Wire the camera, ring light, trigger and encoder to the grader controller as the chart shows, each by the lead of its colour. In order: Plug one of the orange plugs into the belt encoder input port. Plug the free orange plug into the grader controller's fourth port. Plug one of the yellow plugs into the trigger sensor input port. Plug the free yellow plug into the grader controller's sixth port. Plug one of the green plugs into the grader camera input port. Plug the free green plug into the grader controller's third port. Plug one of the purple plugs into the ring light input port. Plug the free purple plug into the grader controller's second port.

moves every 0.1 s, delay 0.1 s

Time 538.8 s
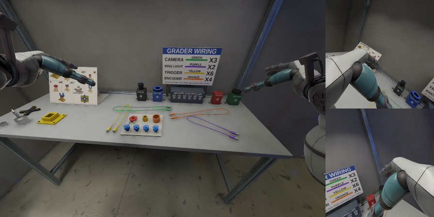C535 R604536362475553581578462549119t521487652i530630654m506630655e636617256 L426529353543556571577518439119t521513652i530370654m506370654e342574255

hold
R500497500e494501504 L500497500e504504504
R500489499e485501509 L500490499e510508510
R500481499501500500500e478496512 L500482499501500500500e515506513
R500474500e477490514 L500475500e517501516
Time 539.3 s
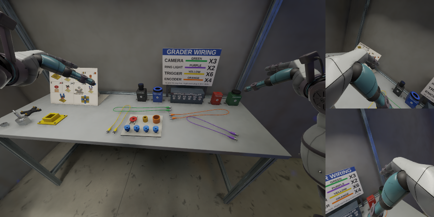C535 R604536362475553581578462549119t521487652i530630654m506630655e633619259 L426529353543556571577518439119t521513652i530370654m506370654e344578258

R500470499e478484517 L500470499e518496518
R500473499e481483512 L500472499e515493513
R500477500e483484506 L501476499e513491508
R500477500e483484503 L501478499e513491506
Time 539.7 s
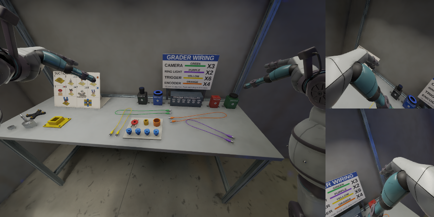C535 R604534365475552581578462549119t521487652i530630654m506630655e624624268 L426527356543555571577518439119t521513652i530370654m506370654e351587268

R500477499e481483503 L500477500e515492505
R500479500e479484501 L500479501e517494504
R500484501e477486498 L501484501e519497502
R500491502e475491494 L501491502e520502498
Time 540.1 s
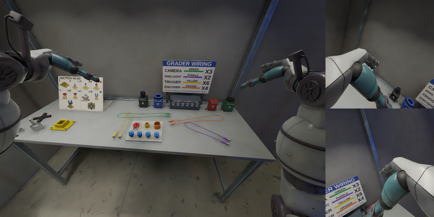C535 R604536371475552581578462549119t521487652i530630654m506630655e617628275 L426529362543555571577518439119t521514652i530370654m506370654e358595275

R500501502499501500500e477500497 L500500502499500500500e520510501
R500504501e486503501 L500503502e513510504
hold
hold
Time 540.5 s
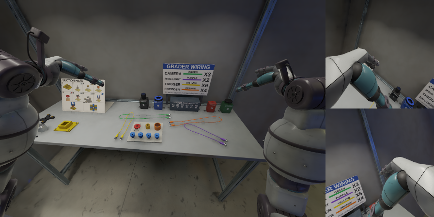C535 R604542374475553581579463549119t521487652i530630654m506630655e608632276 L426535365543556571577517439119t521514652i530370654m506370654e365604278

L500498499
R500499499
L500500499
L499502500499501501500
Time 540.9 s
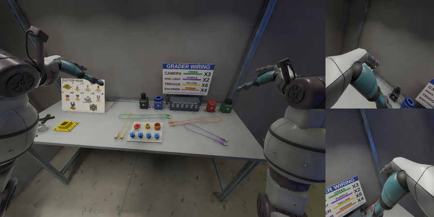C535 R604541374475553581579462549119t521487652i530630654m506630655e608632277 L426534365543556571577518439119t521514652i530370654m506370654e365604279

L498505501498502503500
L497509502497503505500e498502495
L496512502496504506500e499505493
L495515501496506507500e497505490
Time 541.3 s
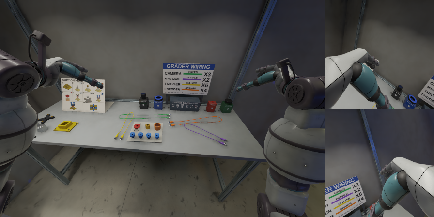C535 R604541374475553581579462549119t521487652i530630654m506630655e608632277 L425538366542561567574520436119t521514652i530370654m506370654e365604277

L493518501495507509500e494504487
L492522501494508511500e494505485
L491522501494509511500e494504483
L490526500494511512500e492505480
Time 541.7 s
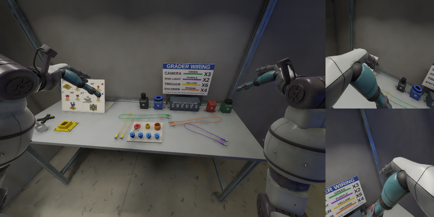C535 R604541374475553581579462549119t521487652i530630654m506630654e608632277 L422546366540571558563524427119t521514652i530370654m506370654e363606272

L488528499494512513500e491505478
L487528498494513513500e491504477
L485529497494514514500e491503476
L484531495494515514500e491503475
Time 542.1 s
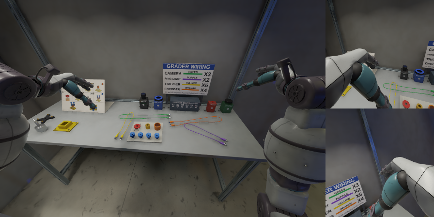C535 R604541374475553581579462549119t521487652i530630654m506630655e608632277 L417558365534583544544527414119t521514652i530370654m506370654e359608263

L483531494494516514500e491502474
L482529493495517514500e490500472
L480528491496517513500e490499471
L479526488497516511500
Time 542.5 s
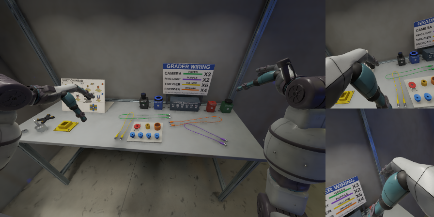C535 R604541374475553581579462549119t521487652i530630654m506630655e608632277 L409572361524593529516526405119t521514652i530370654m506370654e355608252

L479523486498515510500
L480520486499515509500e492498471
L480519486499514509500e492495471
L480517486500514508500e492494471
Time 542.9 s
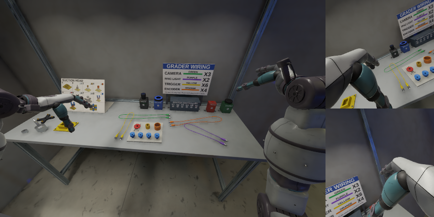C535 R604541374475553581579462549119t521487652i530630654m506630655e608632277 L400582355516596522490524403119t521514652i530370654m506370654e352608239

L480514486501514508500e492493472
L480514486501514508500e492492473
L480511487502513508500e492490475
L481509487502513507500e493490476
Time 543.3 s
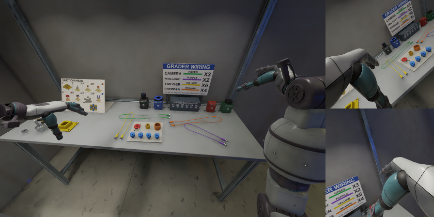C535 R604541374475553581579462549119t521487652i530630654m506630654e608632277 L391588350508597522467523408119t521514652i530370654m506370654e349606227

L482508488503512507500e493490477
L482505490504511507500e493488479
L484505491503511506500e494488481
L485502491503510506500e494487483
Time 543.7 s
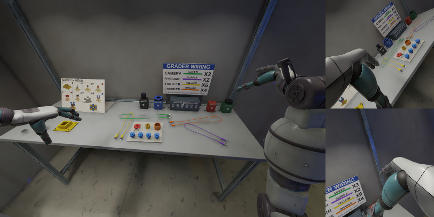C535 R604541374475553581579462549119t521487652i530630654m506630654e608632277 L384591345502597526449523417119t521514652i530370654m506370654e346601216

L485502492504509506500e495488483
L487502493504508505500e495488484
L488499495504508505500e495488488
L490500496503507505500e496490490
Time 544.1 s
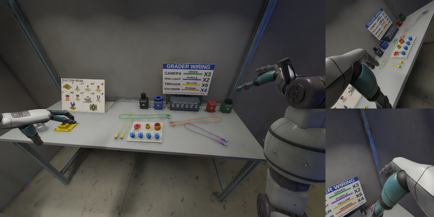C535 R604541374475553581579462549119t521487652i530630654m506630655e608632277 L378591342498595532436523426119t521514652i530370654m506370654e344597209

L491500497503506504500e497491491
L492499497503505503500e497492491
L493499497502504502500e498494493
L495499498502503502500e498495495
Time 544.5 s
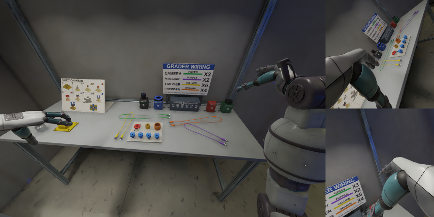C535 R604541374475553581579462549119t521487652i530630654m506630655e608632277 L374591341496593536429523433119t521514652i530370654m506370654e343593205

L496498499502502502500e498494495
L498501499
L499498500501501501500
hold
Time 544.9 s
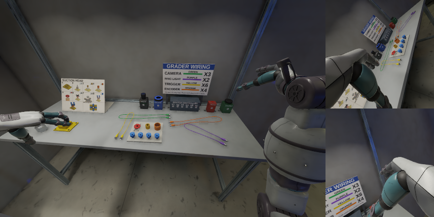C535 R604541374475553581579462549119t521487652i530630654m506630655e608632277 L373590340495592538427523436119t521514652i530370654m506370654e342591203

hold
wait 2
R497499501500499499500
R491497503500498498500
R483494505500497498500e503494505
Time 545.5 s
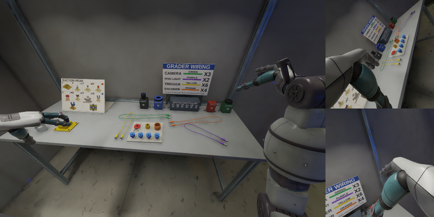C535 R603541374475553581578462549119t521487652i530630654m506630655e608632277 L372591340494592539426522436119t521514652i530370654m506370654e342591203

R475492506501495497500e505492506
R469491506501493495500e506491508
R462492507501492494500e507490510
R455490507501491494500e508486512
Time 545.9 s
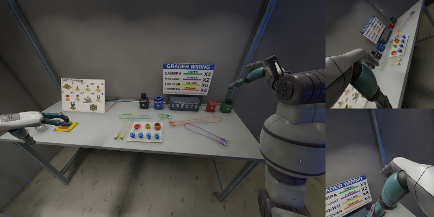C535 R592538377472554579571457555119t521487652i530630654m506630654e610629280 L372591340494592539426522436119t521514652i530370654m506370654e342591203

R450491507501490493500e509484512
R445493505501489491500e510482512
R442497503500488491500e510482512
R439500500500488490500e511480513
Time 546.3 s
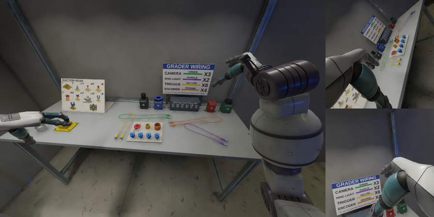C535 R570535379468557576557448563119t521487652i530630654m506630654e613622285 L372591340494592539426522436119t521514652i530370654m506370654e342591203

R438505498500487489500e512478513
R438511496499487489500e513478512
R440516494498487489500e514476511
R443520491498487489500e514475510
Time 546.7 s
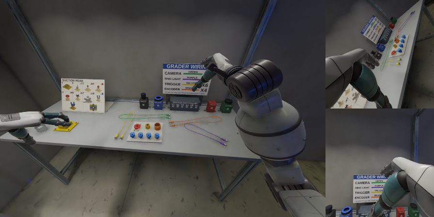C535 R544538378466563570537441572119t521487652i530630654m506630654e618613291 L372591340494592539426522436119t521514652i530370654m506370654e342591203

R448527489497487488500e515476508
R453532487496488488500e515475508
R458535486495489488500e515474506
R464538485495489489500e514475505
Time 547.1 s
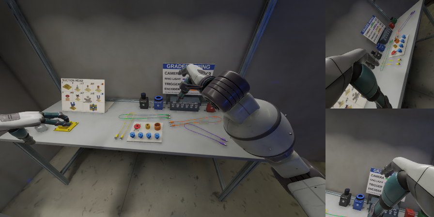C535 R523550373468572561514440578119t521487652i530630654m506630654e623602296 L372591340494592539426522436119t521514652i530370654m506370654e342591203

R470540484494490489500e515476503
R477543484493492489500e514477503
R483540484494493490500e514476502
R488542485494493491500e514480500
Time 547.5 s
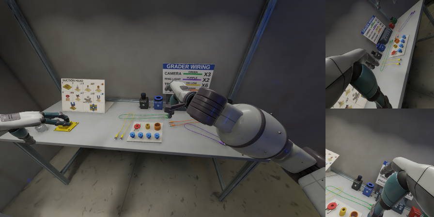C535 R511568367474582552494445583119t521487652i530630654m506630654e628592298 L372591341494592539426522436119t521514652i530370654m506370654e342591203

R492539485494494491500e512482500
R497535487494495492500e511482499
R499532488494496493500e510484499
R501529489494497494500e508486499
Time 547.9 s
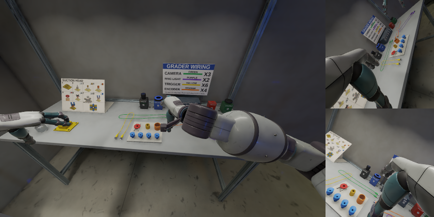C535 R509584361482588544481453586119t521487652i530630654m506630654e633584298 L372591340494592539426522436119t521514652i530370654m506370654e342591203

R502523491496498495500e507488499
R502518493497498496500e505491499
R502514494497499497500e504494499
R502509496e503495500
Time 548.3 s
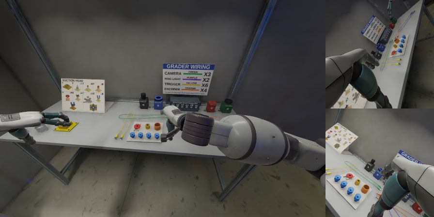C535 R510594357487591539476459588119t521487652i530630654m506630654e636580298 L372591340494592539426522436119t521514652i530370654m506370654e342591203

R501504498499500499500e502497500
hold
hold
hold
